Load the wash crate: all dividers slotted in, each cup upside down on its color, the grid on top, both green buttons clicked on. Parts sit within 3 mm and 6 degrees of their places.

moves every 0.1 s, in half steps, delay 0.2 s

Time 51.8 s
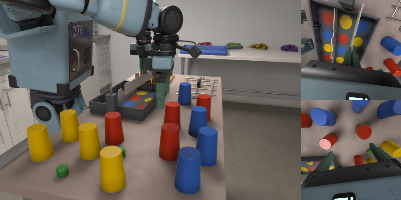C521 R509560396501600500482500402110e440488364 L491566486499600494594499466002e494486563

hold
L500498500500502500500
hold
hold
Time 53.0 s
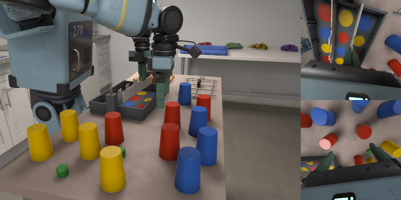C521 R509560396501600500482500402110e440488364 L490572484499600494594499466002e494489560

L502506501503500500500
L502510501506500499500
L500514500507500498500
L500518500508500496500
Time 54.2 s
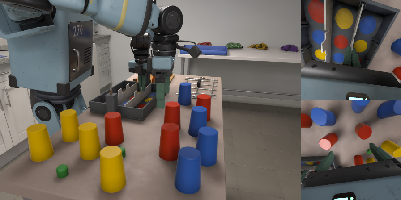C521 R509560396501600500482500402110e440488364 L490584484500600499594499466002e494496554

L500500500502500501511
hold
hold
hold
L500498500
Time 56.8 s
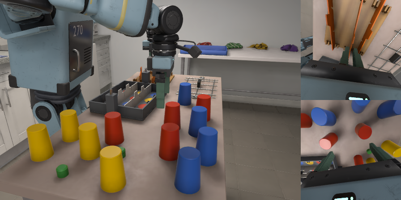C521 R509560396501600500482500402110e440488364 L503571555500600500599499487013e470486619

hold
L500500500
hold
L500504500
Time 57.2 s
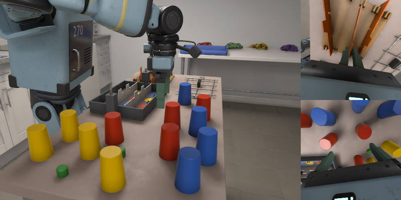C521 R509560396501600500482500402110e440488364 L504575558501600500599499488013e470488620

L503516502
L505528504500498500500
L504536505
L503536502
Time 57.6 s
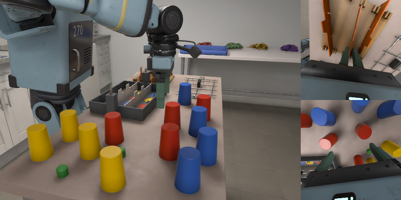C521 R509560396501600500482500402110e440488364 L504576558501600500599499488013e470489620

L500524500
hold
hold
L500500500500500500487
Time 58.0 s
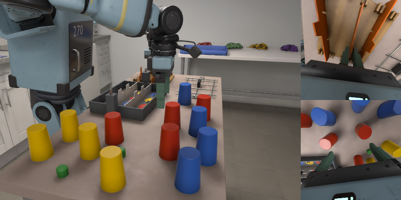C521 R509560396501600500482500402110e440488364 L505583559500600500599500488013e471492619

hold
hold
hold
L500496500
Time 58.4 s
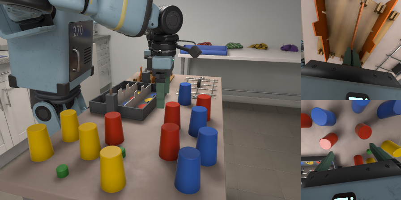C521 R509560396501600500482500402110e440488364 L505583559501600500599499488002e471492619

L500482500
L500462497
L498432493500504500500
L497406488500508500500
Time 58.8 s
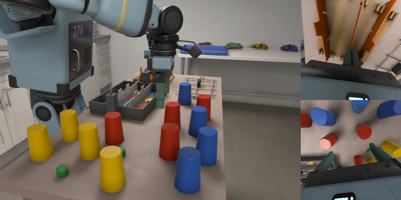C521 R509560396501600500482500402110e440488364 L505582559501600500599499488002e471491619

L493394477500512500500
L487396465502520501500
L482410448502528501500
L478426434502534501500
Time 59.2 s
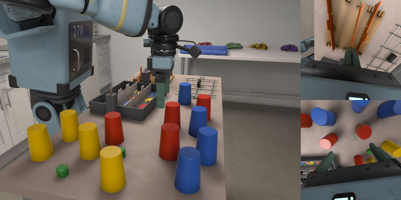C521 R509560396501600500482500402110e440488364 L504564556501600499599499483002e468484621

L474448429500538500500e529466457
L475468428500538500500e531470451
L475484428500538500500e535478446
L475494428499540502500e537488443
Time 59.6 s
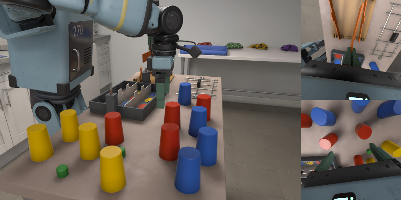C521 R509560396501600500482500402110e440488364 L499547543501600500592499460002e472476614

L475504428499540502500e537496440
L475508428500538500500e535498436
L475514428498538499500e533500432
L475520428500538500500
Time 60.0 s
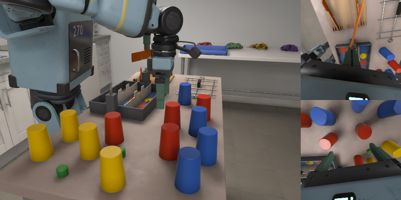C521 R508560396500600500482500402110e440488364 L494546527500600500576500435002e480473602

L475522428499538502500
L475520428498540499500
L475524428498540499500
L475522428500538500500
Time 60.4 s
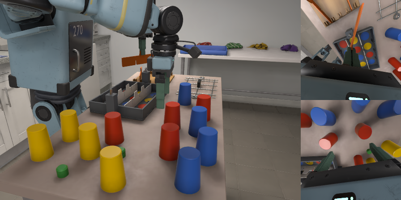C521 R509560396501600500482500402110e440488364 L489549511500600500555500416002e487474586

L475522428499538502500e515512423
L475522428500538500500
L475524428500538500500
L475524428498538499500
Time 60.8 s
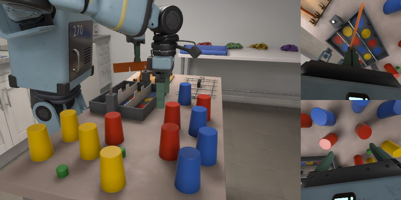C521 R509560396501600500482500402110e440488364 L483554495500600500528500404002e492477569

L475524428498540499500
L475522428500540500500
L475522428500538500500
L477524429499538502500
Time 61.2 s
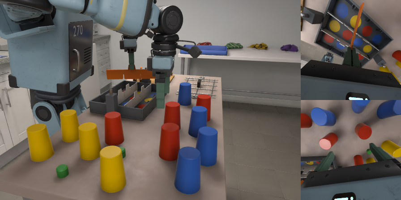C521 R509560396501600500482500402110e440488364 L478559480501600500499500400002e493482553

L480532438497532500500
L483538454498524499500
L490542474500514500500
L497538490
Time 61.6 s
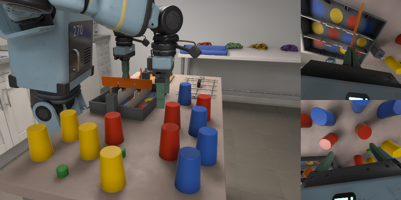C521 R509560396501600500482500402110e440488364 L473565465500600499472499404002e490488537

L500524500
hold
hold
hold
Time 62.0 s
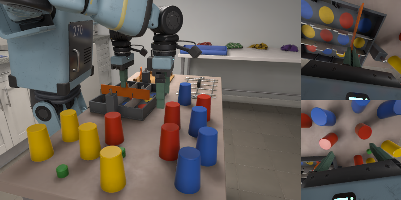C521 R509560396501600500482500402110e440488364 L471573461500600500466499406002e489493533

L497506498
L495514496
L494524498e496506489
L498530499
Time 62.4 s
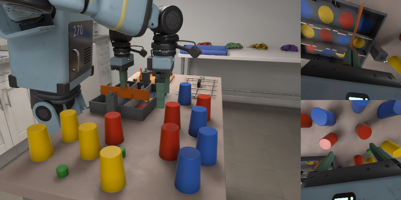C521 R509560396501600500482500402110e440488364 L471574461500600499466499406002e489493533

L500534500
L500534500
L500532500
L500526500
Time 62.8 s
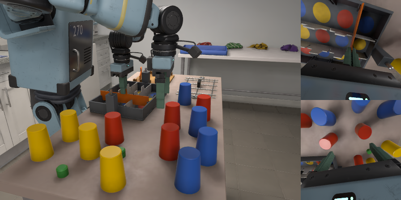C521 R509560396501600500482500402110e440488364 L470580461500600500466499406002e489496531

L499514502
hold
hold
L500504500
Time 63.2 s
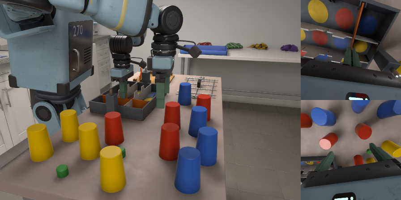C521 R509560396501600500482500402110e440488364 L470584461500600499466499406002e488499530

hold
L500502500498500499511
hold
L500496500500500500500
L500480500
L502462501
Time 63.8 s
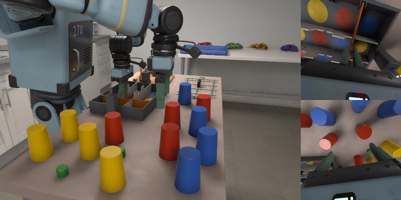C521 R509560396501600500482500402110e440488364 L470585461500600499466499406013e488499530

L503442512500494500500
L503432525500486500500
L506448548500476500500
L508472565500468500500
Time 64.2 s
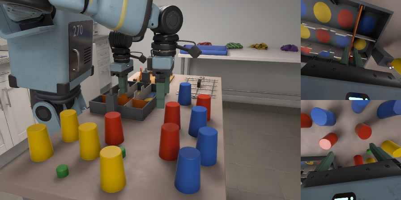C521 R509560396501600500482500402110e440488364 L471577462500600499468499405013e489495532

L509490573500464500500
L508500575500462500500
L507502576502462501500
L508502577502462501500
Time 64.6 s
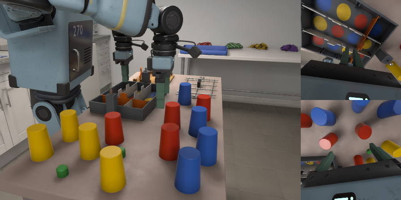C521 R509560396501600500482500402110e440488364 L472569474501600499489499401013e492488545

L508504577500462500500e503488571
L508504577500462500500e499488570
L509502576502462501500
L508502575502462501500
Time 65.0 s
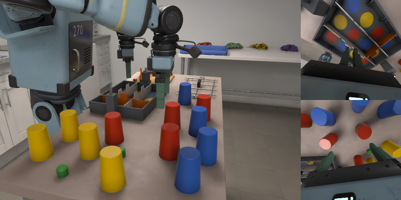C521 R509560396501600500482500402110e440488364 L474570491501600499517499402013e494486560

L508502575500462500500
L508502575500462500500
L508502577502462501500
L508502575502462501500e475494574
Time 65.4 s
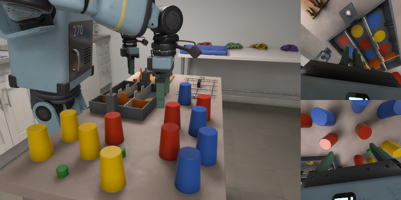C521 R509560396501600500482500402110e440488364 L476571507501600499544499410013e492485577

L509502576501462498500
L509502573501464498500
L507504576502462501500
L508502575500462500500
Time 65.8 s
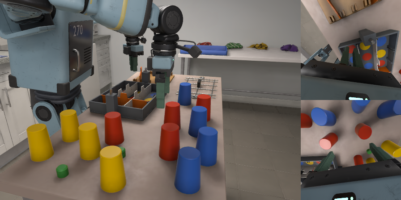C521 R509560396501600500482500402110e440488364 L478571523501600499568499427013e487485594

L509502576500462500500
L509502576500462500500e445502571
L509504573502462501500e442508571
L509504573500462500500e433526570
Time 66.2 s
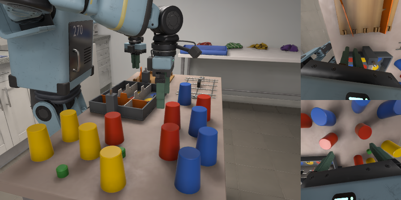C521 R509560396501600500482500402110e440488364 L480572540501600500586499449013e476486611

L509504576500462500500e427528567
L508502575502464501500
L509502570503464500500
L509504563501468498500
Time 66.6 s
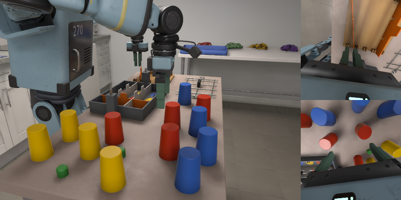C521 R509560396501600500482500402110e440488364 L481572556501600500597499475013e462490627

L507510546500476500500
L503514528500486500500
L501512511
hold
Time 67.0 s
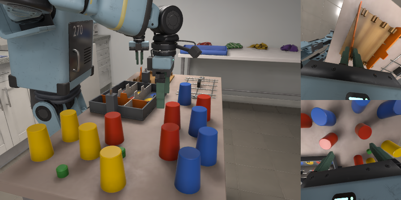C521 R509560396501600500482500402110e440488364 L483573570501600500600499498013e449493635

hold
hold
L503514502
L507530508
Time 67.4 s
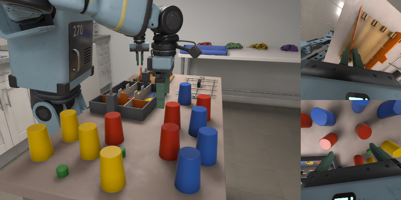C521 R509560396501600500482500402110e440488364 L483575571501600500600499500013e448494635

L505540506
L503538502
L500522500e504514498
hold
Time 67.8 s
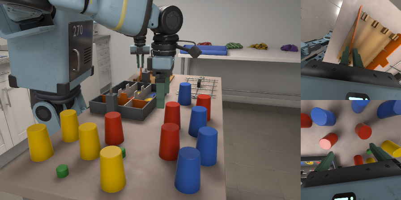C521 R509560396501600500482500402110e440488364 L484580572501600500600499500013e450495635

hold
L500500500
hold
L500500500500500500487
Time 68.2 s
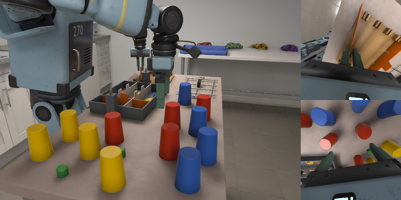C521 R509560396501600500482500402110e440488364 L484583572501600500600499500013e450497635

hold
L500500500
hold
L500492500
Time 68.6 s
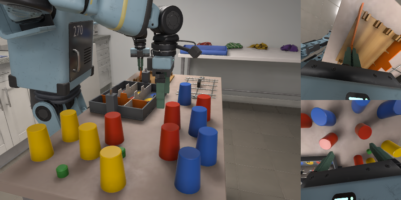C521 R509560396501600500482500402110e440488364 L484583572501600500600499500002e450497635

L500476500
L501452496500498500500
L499424492502496501500
L499406484502494501500
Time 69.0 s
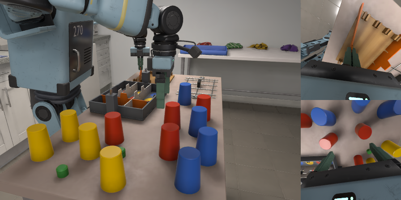C521 R509560396501600500482500402110e440488364 L484581572501600500600499500002e449496635

L499400472500490500500
L497406455500482500500e529460479
L496418436502476501500
L495436422502470501500
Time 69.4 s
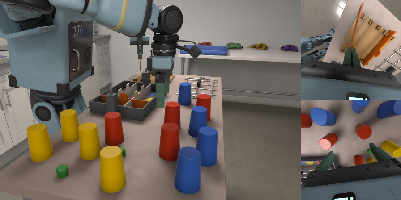C521 R509560396501600500482500402110e440488364 L484562569501600500600499505002e448492636

L493458411500466500500
L495476405500464500500e581464429
L494492404499462502500e579466415
L494506404500462500500
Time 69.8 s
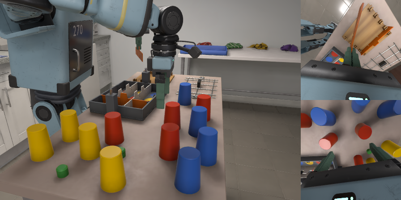C521 R509560396501600500482500402110e440488364 L483548552501600501597499526002e462483626

L494516404498462499500
L494522404498462499500
L494524404500462500500
L494526404500464500500e548502393
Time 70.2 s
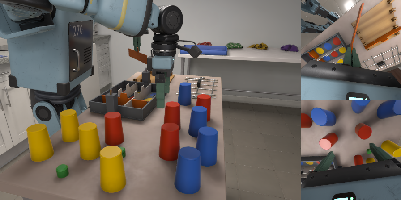C521 R509560396501600500482500402110e440488364 L481548531500600501586499551002e478478606

L494526404498464499500
L495526402498462499500
L493526401498462499500
L495528402500462500500
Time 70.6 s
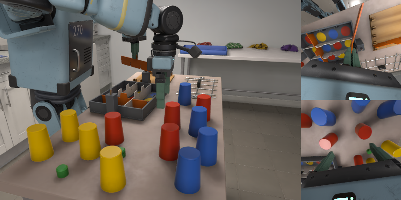C521 R509560396501600500482500402110e440488364 L480554510500600501569499573002e489478584

L494530404500464500500e510518399
L494540417500468500500e504524410
L495554438498476499500e500534432
L500556462498484499500
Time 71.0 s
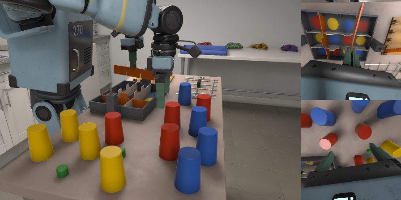C521 R509560396501600500482500402110e440488364 L479560489499600501546499589002e493483561

L499548484
L498532496
hold
L500502500
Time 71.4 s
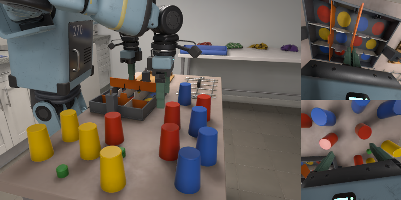C521 R509560396501600500482500402110e440488364 L478571480499600501534499594002e493490551

hold
hold
L502490501
L500482500
L498494496498498499500
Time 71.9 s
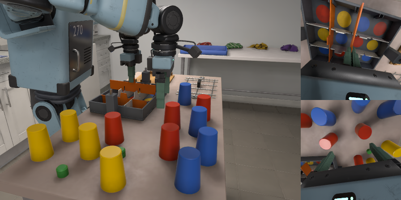C521 R509560396501600500482500402110e440488364 L478573479500600501534499594002e493491550

L495510494497498498500
L496512495
L500504497498500499500
hold
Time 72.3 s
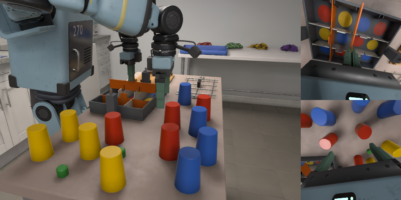C521 R509560396501600500482500402110e440488364 L478572479500600500533500594002e493490550

hold
L497510500
L497520500
L498526499
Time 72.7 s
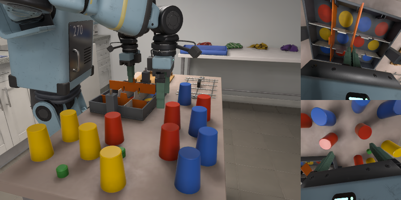C521 R509560396501600500482500402110e440488364 L477572478501600499533501594002e493491550

L500528500
L500532500
L500532500
L500528500
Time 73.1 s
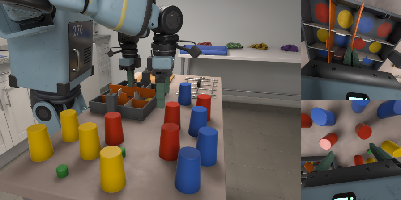C521 R509560396501600500482500402110e440488364 L477578478501600499533500594002e493494549

L500524500
L500514500
hold
hold
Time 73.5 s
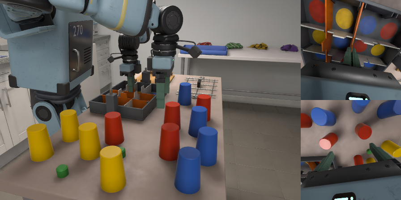C521 R509560396501600500482500402110e440488364 L477584478501600499533500594002e493498548

hold
R510502510500502500460 L500502500500500500511
R523506523500502500460
R542508543500504500460
R557510560500508500474 L500498500
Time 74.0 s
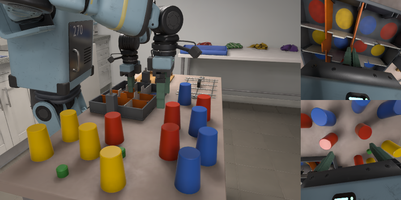C521 R509560397501600500482500402108e441488364 L477584478501600499533500594004e493498548

R567514570500508500500 L502484501
R570516573500508500500 L503464502
R572514574500510500500 L507434511498506499500
R571514575500510500500 L512412524500512500500e502436537
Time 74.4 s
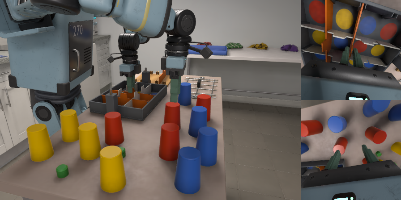C521 R520562408500600500477500403067e454489374 L477583478501600499533500594013e493498548

R569514574500508497500 L523414546500522500500
R570514573500508497500 L528432562500532500500
R567514570500508500500 L532456573502536501500
R560514562500508500500 L535476575502538501500
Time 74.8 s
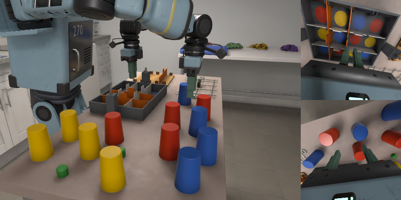C521 R535565424500600500471500404067e468492390 L480567483501600499542501591013e493486556

R541516542 L537496577500538500500
R521518522 L535506575500538500500
R508512506 L535510575500540500500
L535512573500538500500
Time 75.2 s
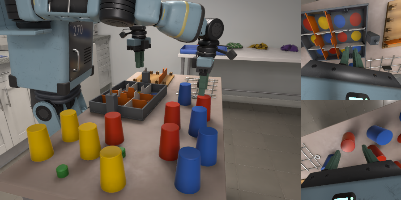C521 R547569437500600500466500406067e477498409 L487561500501600499565500576013e492483574

L536512574500538500500
L537512577502540501500e477502566
L537512577500538500500e473500560
L537512577500538500500
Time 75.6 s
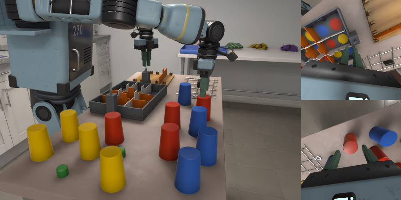C521 R548570438500600500466500406067e478499411 L495563516500600498584500555013e488485591

L536510574500538500500
L535514575500540500500
L535514575500540500500
L538512575501538498500
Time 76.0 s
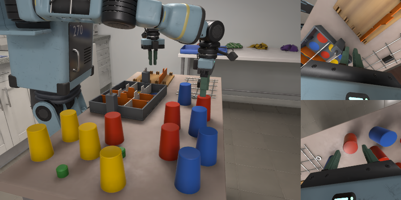C521 R548570438500600500466500406067e478499411 L503565533500600498596501529013e482486604

L538512575501538498500
L536512574500538500500
L533516571500536500500e476504527
L529520561500532500500
